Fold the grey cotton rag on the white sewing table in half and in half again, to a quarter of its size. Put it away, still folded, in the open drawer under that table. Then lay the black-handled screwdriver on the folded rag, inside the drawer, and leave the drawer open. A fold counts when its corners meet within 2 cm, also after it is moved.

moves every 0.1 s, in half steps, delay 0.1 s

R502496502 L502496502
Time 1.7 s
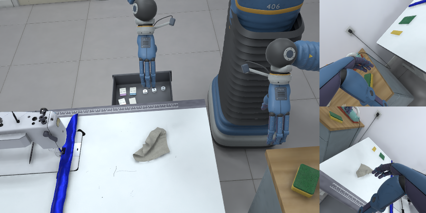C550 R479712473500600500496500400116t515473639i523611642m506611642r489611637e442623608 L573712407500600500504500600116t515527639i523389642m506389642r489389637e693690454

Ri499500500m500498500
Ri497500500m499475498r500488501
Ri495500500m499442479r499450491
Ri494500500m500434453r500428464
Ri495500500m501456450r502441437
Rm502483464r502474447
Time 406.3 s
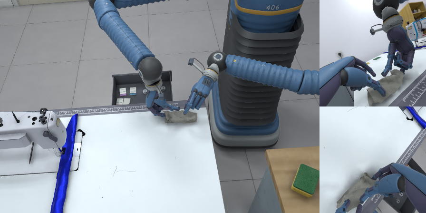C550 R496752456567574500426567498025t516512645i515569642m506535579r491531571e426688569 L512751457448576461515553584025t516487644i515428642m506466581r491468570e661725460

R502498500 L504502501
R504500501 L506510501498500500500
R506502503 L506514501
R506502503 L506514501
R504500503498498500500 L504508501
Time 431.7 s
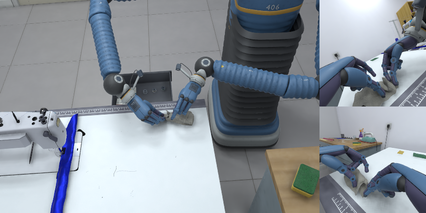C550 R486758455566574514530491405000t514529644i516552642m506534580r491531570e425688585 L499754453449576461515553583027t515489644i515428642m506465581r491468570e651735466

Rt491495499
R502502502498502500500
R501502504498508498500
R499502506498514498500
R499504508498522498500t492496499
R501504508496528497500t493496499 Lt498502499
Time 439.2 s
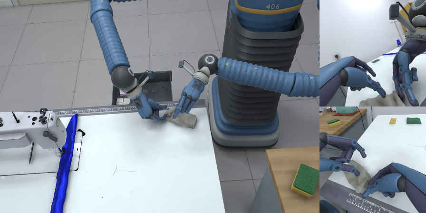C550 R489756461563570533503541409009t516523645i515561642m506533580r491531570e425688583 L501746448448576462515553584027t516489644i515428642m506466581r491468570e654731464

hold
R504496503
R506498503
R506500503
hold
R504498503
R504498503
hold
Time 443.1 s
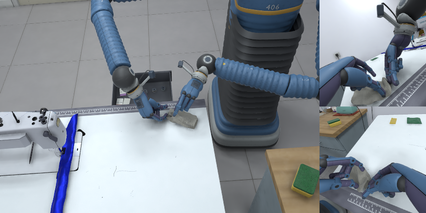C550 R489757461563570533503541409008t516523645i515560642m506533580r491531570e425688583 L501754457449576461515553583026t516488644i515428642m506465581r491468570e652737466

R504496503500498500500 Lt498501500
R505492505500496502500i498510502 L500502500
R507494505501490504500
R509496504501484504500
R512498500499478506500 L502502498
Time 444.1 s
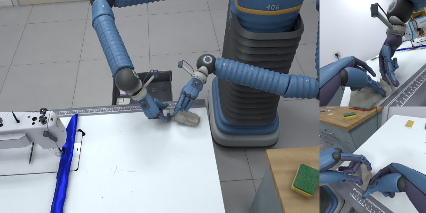C550 R491756462550574546521541411010t516523645i515564643m506533580r491531570e425692576 L501754457449576461515553584026t516488645i515428642m506466581r491468570e652737466

R504506503500498500500i499501501 Lt496503499
Ri499502501
hold
R503502505i499504501 Lt495503499
L500502500
hold
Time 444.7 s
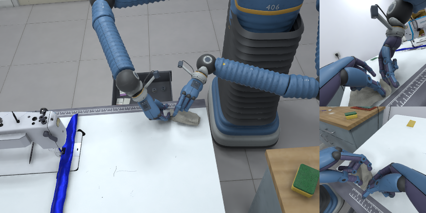C550 R491757462549574546522540411008t516523645i515560642m506533580r491531570e425692575 L501754457449576461515553584026t516488644i515428642m506465581r491468570e652737466

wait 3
Ri499505502 Lt495504499
hold
hold
Ri498506502 L503504496t496504499
L501504492
L500504490
L500502490
L500502490
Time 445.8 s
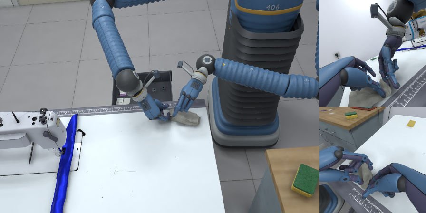C550 R492757462549574546522540411008t516523645i515560642m506533580r491531570e425692576 L500754456449576461515553584028t515489644i515428642m506466581r491468570e652737466

L500502490
L499502492
L501502496
Lt496502499
Ri499507502
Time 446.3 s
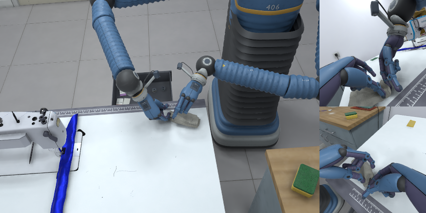C550 R491757462549574546522540411008t516523645i515560642m506533580r491531570e425692575 L500754454449576461515553584028t515489644i515428642m506466581r491468570e652737466

Lt496501499
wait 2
R495494503
R491494504502502502500
R487494504500504502500 L500502500
R489492504498504502500
R487490504494510501500i499503500
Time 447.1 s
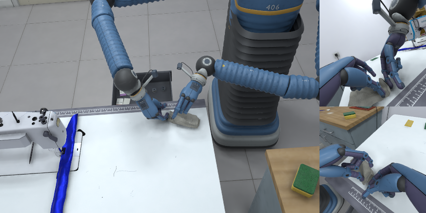C550 R489756463550574545520541411010t516523645i515564643m506533580r491531570e425692577 L500754454449576461515553584027t514488644i515428642m506465581r491468570e652737466

R485490503488518500500i499501500 L502504498t497503499
R481488505482524497500i500497499
R479490504480528498500i501495499
R481492503479530502500t499499499i501495499m500501501
R484492501477530504500 L500504500
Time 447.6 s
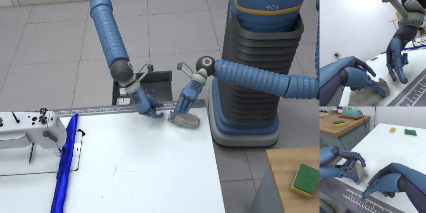C550 R484754462557579524502528404010t516523644i515563643m506533580r491531570e425685588 L500754454449576461515553584027t515488644i515428642m506465581r491468570e652737466

R486492499477530506500
R488492498477528506500
R490494498479526506500t499497499 Lt497504499
R492494499479526504500 L502504498
R494494499483520503500
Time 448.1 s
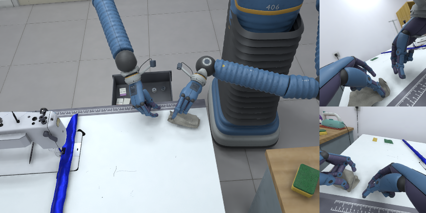C550 R480754459555583493476507403007t516526644i515561643m506533581r491531570e425677600 L500754454449576461515553584027t514488644i515428642m506465581r491468570e652737466

R498494500489512502500 Lt497504499
R500496500495506503500m500501501 L500506500
hold
hold
L500504500
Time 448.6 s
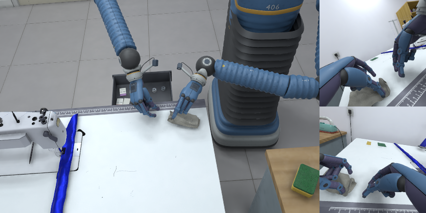C550 R479753459552583483468500405006t516526644i515561643m506534581r491531570e426674603 L500754454449576461515553584027t515488644i515428642m506465581r491468570e652737466

R502496500498500500500 Lt498504499
R504496501494500501500t499493499i500502500
R506496499488502500500t499489499i500506500
R509494496478502500500t499486498i500509499 L502504500
R509494496471502501500t499484498i500510500
R511494498473502501500t499485498i500509500m500501500 Lt498505499
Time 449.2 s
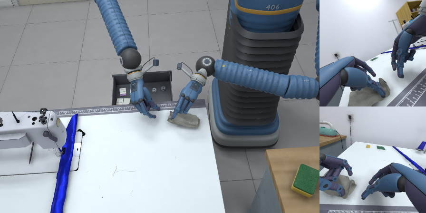C550 R480753457552581475467491406015t516520644i515567642m506534582r491531570e426674605 L500754454449576461515553584027t515488644i515428642m506465581r491468570e651737466

R510496500480502500500
R507496497482502501500 L500506500
R507496497482500501500
R506496499484500501500 L500504500
R506496499486502501500m500500499
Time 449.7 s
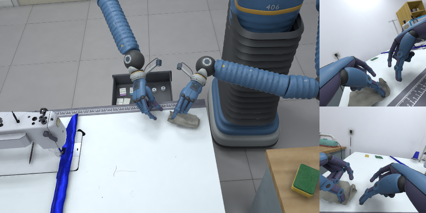C550 R482752455551575458466472410031t516510644i515576642m506534582r491531570e426681609 L500754454449576461515553584027t515488644i515428642m506465581r491468570e651737466

R504496499487502502500e501534508 L502504500
R504496499487500502500t499497499
R506496499486500501500t499497500m501500499
R505494497486502499500e504546511 L500506500
R507494497488502500500 Lt497505499
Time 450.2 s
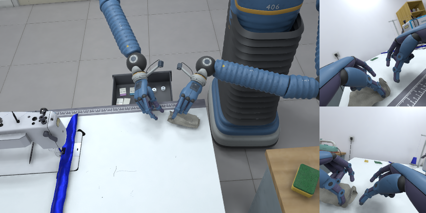C550 R483752454550570449466461414032t516508644i515576642m506534582r491531570e427691613 L500754454449576461515553584027t515489644i515428642m506465581r491468570e652737467

R504496499492500501500
R502494500 L502504500
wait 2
L500506500
hold
L502504500
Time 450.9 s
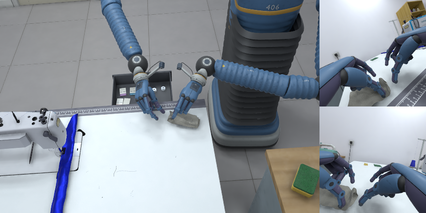C550 R483752454550566444466456417033t516507644i515576642m506534581r491531570e428696614 L500754454449576461515553584027t515489644i515428642m506465581r491468570e651737466

R500494502
Lt496505499
L500506500
hold
L502504500
R506496499
R513498494
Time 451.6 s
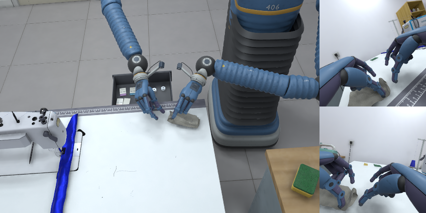C550 R483752454550566444466456417033t516507644i515576642m506534581r491531570e428696615 L500754454449576461515553584027t515488644i515428642m506465581r491468570e651737467

R518500489 L500506500
R521500487 Lt496506499
R520500489502500500500 L502506500t497506499
R518500489
R514502492
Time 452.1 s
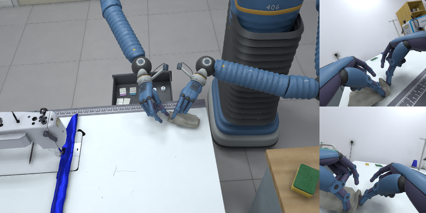C550 R488753450550567445466456417033t516507644i515576642m506534581r491531570e427696610 L500754454449576461515553584027t515488644i515428642m506465581r491468570e651738467

R509504496
R506502499
R504498501
hold
Rt498498499 Lt496506498
hold
Rt497498499 L502504500t496507498
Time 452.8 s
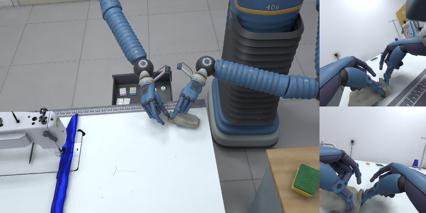C550 R489754449550567445466457417033t516507644i515576642m506534581r491531570e426697607 L500754454449576461515553584027t515488644i515428642m506465581r491468570e651738467

R502498500t497497499
R504498503 L500504500
R503500507t496497499
R504500511 L502506500
R504500513m500500499
R504502513t495493499 Lt497507498
R504502513t495492498
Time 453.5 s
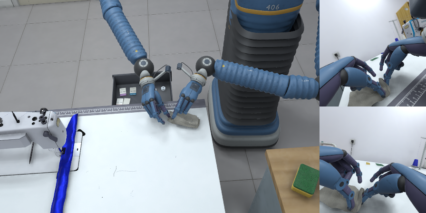C550 R490755451550567445466457417030t517510644i515576642m506534581r491531570e426697608 L500754454449576461515553584027t515489644i515428642m506465581r491468570e651738467

R504504511t494490498
R505504505t493488497
Rt493487497
Rt493485496
Rt492484496 L500506498
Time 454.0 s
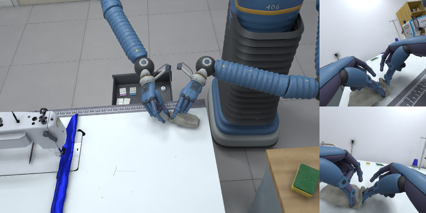C550 R490755452550567445466457416028t517512645i515576642m506534581r491531570e427697609 L500754454449576461515553584026t515488644i515428642m506465581r491468570e651738467

Rt492483496
Rt492482495 L502504500t497506499
Rt491481495 L502506500502502500500t499498500i500504500e500498500
R503504505 L502510502510506500500t499493500i500507500e504498499
Rt491480494 L502512500514508499500t499490500i500510500
Rt490480494 L502510498516508499500t499489500i500511500
R501504504 L500508498516508499500t499495501i501505499
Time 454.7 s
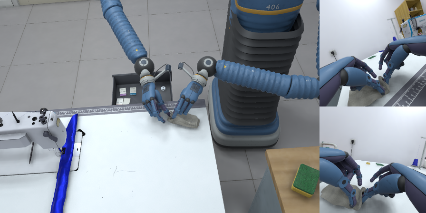C550 R490755452550567445465457416030t517510644i515576642m506534581r491531570e427697609 L500755455448579468519547586016t516481644i515435642m506465580r491468570e653737466

Rt490479493 L500506498516510499500t499481500i502517494m500501497r500500498
Rt489479493 L500506498516510499500t500467497i503528487m500500496r500500496
L502506498516508499500t501461493i504531484m500500496
Rt489479493 L502502500516508499500t501471493i504520490m500500496r500499496e506478489
Rt489479492 L502502500518510499500t500480496i503515494m500500496r500499496e508454479
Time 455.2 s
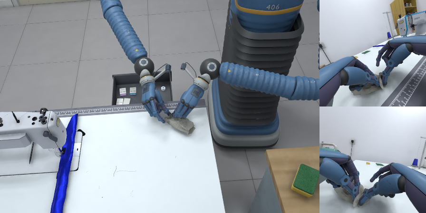C550 R490754452550567445465457416032t516508644i515576642m506534581r491531570e427697609 L500757455447584485526533591000t517463645i515453638m506464578r491468567e656738466

R503506507 L500500498518510499500t499489498i502510497m500500496e507456481
Rt488480492 L500500498519510497500t498497499i500505500m500500496r500499497
R501506506 L500500498513506498500t498503500i499500502r500499497
R501506506 Lm501500496r500499497
Rt488483493 Lt498501500m501501497r500500501
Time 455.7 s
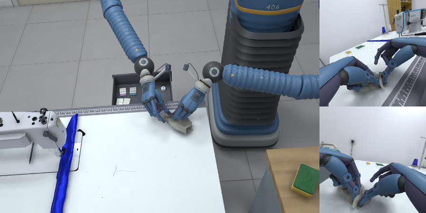C550 R490754452550567445465458416035t516505643i515576642m506534581r491531570e427696609 L500758455448585502534518592000t517464644i515451641m506463574r491466561e658729462

Lm500502499r500501503
Lt498502499m500502501r500501505
Lm500502502r500501504
Rt487484493 Lt498501500m500501502r500501504
R501506506 Lm500501502
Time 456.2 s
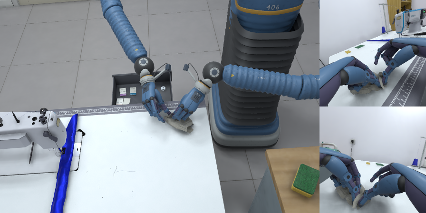C550 R490754452550567445465458416035t516505643i515576642m506534581r491531570e427696609 L500758455448585502534518592000t517465644i515451641m506464575r491467565e659730462

Lm500501502r500500502
Rt489494498i506507500 L502500500500500500500m500501502
Ri507517501 Lr500500501
Ri505517501 Li500500501m500501502
Ri502517499
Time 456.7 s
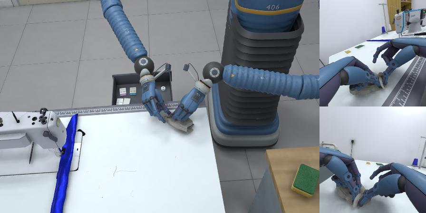C550 R490754452550567446465458416040t516507644i521589643m506534581r491531570e427696609 L500758455448585503534518592000t517465644i515451641m506465577r491468568e659730462

R500504502t488492497i501517498
Ri501514498 L502500502
Ri501509499 Lr500500501
Ri501506499
Ri501505500
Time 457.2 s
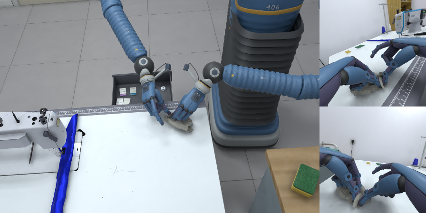C550 R490754452550567446465458416051t515507644i523610641m506534581r491531570e427696609 L500758455448585503534518592000t517465644i515450642m506465577r491468569e659730462

hold
hold
hold
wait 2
L500500498500502500500
L498500498502508498500
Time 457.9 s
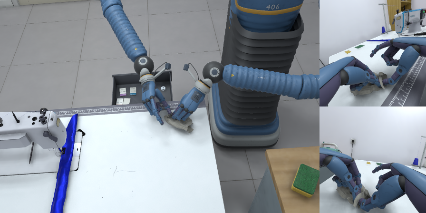C550 R490754453551567446466459416053t515506643i524615641m506534580r491531570e427696610 L500758455448585503534518592000t517465644i515450642m506465577r491468569e659730462

L498502498503516496500
L499502496505524497500
L497502495507530497500
R498506500 L497502495507534495500
L497502493505534495500
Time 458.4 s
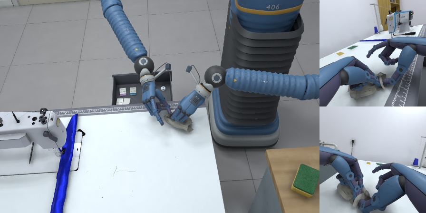C550 R491754453551567446466458416054t515505642i524615641m506534580r491531570e427696610 L499758455451586514549514586000t518466644i515450642m506465577r491468569e661726460

L495502495507532495500
L497502495507528497500
L496502497504522499500
L498502500502514498500
hold
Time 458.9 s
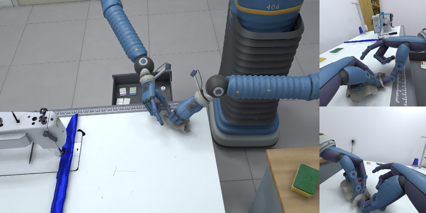C550 R490754453551567446466458416054t515505642i524615641m506534580r491531570e427696610 L498758454460586531570507571000t518466644i515451642m506465577r491468569e660718458

hold
hold
R498504500
R498502498
hold
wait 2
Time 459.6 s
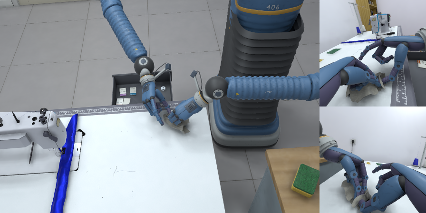C550 R490754452551567446466458416056t515503642i524615641m506534580r491531570e427696609 L498758455461586532572507569000t518466644i515451642m506465577r491468569e660717458

L500502500t497501500i499499500
L498502498t497509500i499492500m500500502
L496502497t497516500i499484500r500501501
L495502495t497517500i500483500m500500502
L494502497t497517500m500500502
L496504497t496514499
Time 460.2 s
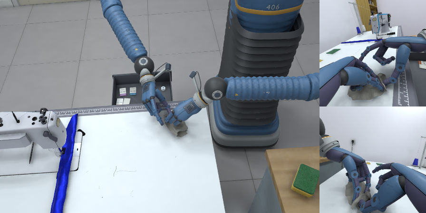C550 R490754452551567446466458416056t515504642i524615641m506534580r491531570e427696609 L497758453461586533572507569013t518478645i515435642m506466579r491469570e659717458

L496504497t496512499i500498500
L496504497t495509499
L495504495i500498501
L495504495t496503500i500499501
Lt497493500i500504499m500500499r500499499
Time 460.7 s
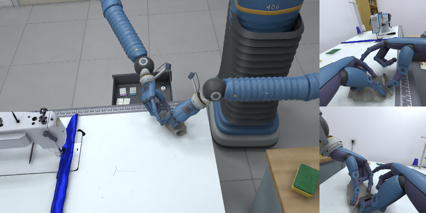C550 R490754452551567446466458416056t515504642i524615641m506534580r491531570e427696609 L495758452461586533572506569026t517490644i515433642m506466580r491469570e657716458

L500504500t498484501i501512496m501500496r500499497
Lt499476501i502517494r500500496
Lt498481501i501512497m500500496r500500496
Lt498488500i500504500m500500496r500499496
Lt497495500i499498503m500500496r500499496
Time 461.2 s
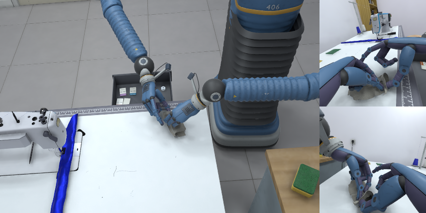C550 R490754452551567446466458416055t514504642i524615641m506534580r491531570e427696609 L495758451461586533572506569000t518472645i517449637m506464577r491468565e657716458

Lt497499499m500500496r500499497
Lt497500500m500500496r500499497
Lt497501499i499499501m500500496
Lm500501497r500500501
Li500499501m500501500r500501503
Li500500501m500502502r500501504
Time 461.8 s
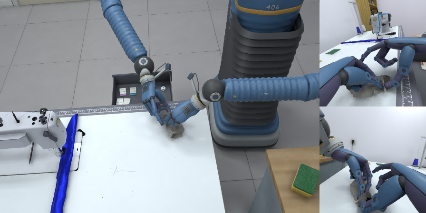C550 R490754452551567446466458416055t514504642i524615641m506534580r491531570e427696609 L495758452461586533572506569002t518471644i515446641m506464572r491466561e656717458

Lm500501503r500501503
Lr500500503
Lm500501503
Lr500500502
Lm500501503r500501502
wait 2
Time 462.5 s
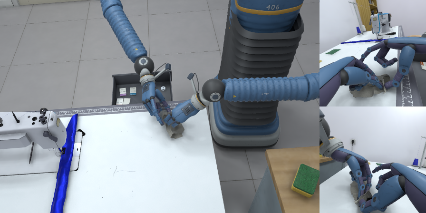C550 R490754452551567446466458416055t514504642i524615641m506534580r491531570e427696609 L495758452461586532572507569001t518471644i516446642m506465576r491468568e656717458

hold
R495498505 Lr500500501
R490494508 Lm500500502
R490490510
R490488512502502502500
R489484514508506503500
R487480516512510502500e498472510
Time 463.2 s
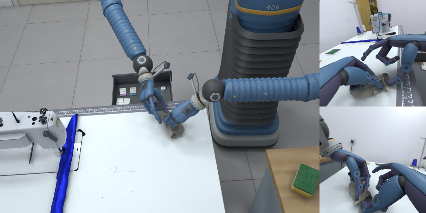C550 R488753454550568446465458416056t507503642i524615641m506534580r491531570e427695612 L495758451461586533572506569001t518472644i516446642m506465577r491468569e657717458

R486476520518512501500e500470510 Le491504503
R482476521524514500500e503462509
R482482519529514499500
R487486516531512499500
R490492512533512498500
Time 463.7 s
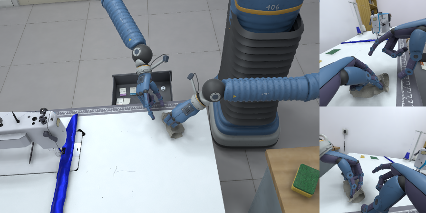C550 R483749459544577454456474414061t504499641i524615641m506534580r491531570e427685615 L495758451461586532572507569001t518472644i515446642m506465577r491468569e657716458

R490494510535512498500
R488494510535512498500
R490494510533512496500
R490494510531512497500
R490494508531510499500
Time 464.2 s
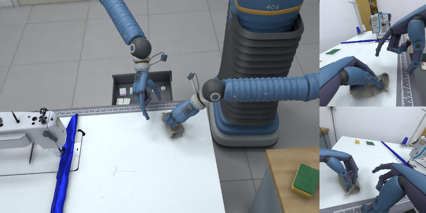C550 R480749463542587475446502416061t504499641i524615641m506534580r491531570e426681610 L495758451461586533572507569001t518472644i515446642m506465577r491468569e657716458

R493494507525508498500
R495496505516506499500
R497496506508504499500
hold
R502496502502500500500
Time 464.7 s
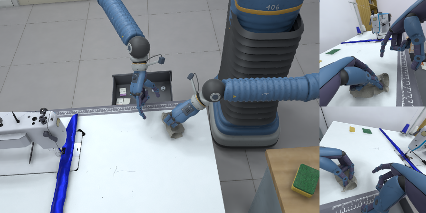C550 R478748465543590488440518422061t504499641i524615641m506534580r491531570e426682605 L495758451461586533572506569001t518472644i515446642m506465577r491468569e657716458

hold
hold
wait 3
R502498500
hold
R502498500
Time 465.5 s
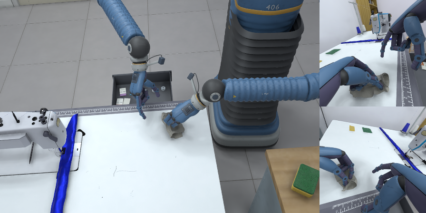C550 R478748465543590489440519422061t504499641i524615641m506534580r491531570e426682605 L495758451461586533572507569001t518472644i515446642m506465577r491468569e657716458

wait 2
Rt511492500i491494501
Rt511495500i491490501
Rt508500501i494488501
Rt502506501i499489500
Ri500490500
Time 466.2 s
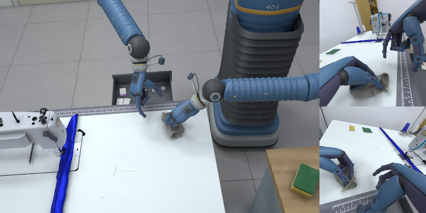C550 R478748465543590489440519422060t514494641i515605642m506534580r491531570e426682605 L495758451461586533572507569001t518472644i515446642m506465577r491468569e657716458

Ri500490500
Rt500498502i500490500
Rt501492498i500489500
Rt501492498i500489500
Ri500489500
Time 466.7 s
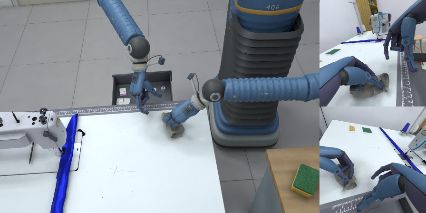C550 R478749465543590489440519422051t515495644i515587642m506534580r491531570e426682605 L495758451461586533572507569001t518472644i515446642m506465577r491468569e657716458

Ri500490500
Ri500490500
Ri500490500
Rt500502502i500499500
Rt500515503i501490497m500500498r500500498
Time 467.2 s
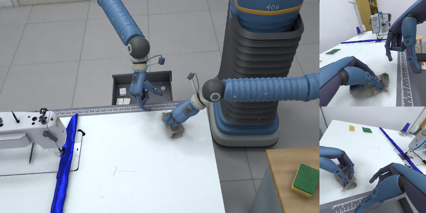C550 R478749465543590489440519422049t515488643i515570642m506534580r491531570e426682605 L495758451461586533572507569001t518472644i515446642m506465577r491468569e657716458

Rt500503498i500497500m500501500r500500501
Rt500502497i500496501m500500501r500500501
Rt500502498m500500501r500500501
Rt500508501
Rt500510502
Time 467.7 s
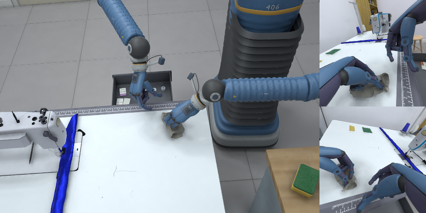C550 R478749465543590489440519422040t515495642i515564643m506534581r491531571e426682605 L495758451461586533572507569001t518472644i515446642m506465577r491468569e657716458

Rt500511501
Rt500511501
Rt500511501
Rt499511501
Rt499503500i500496498m500499498r500500498
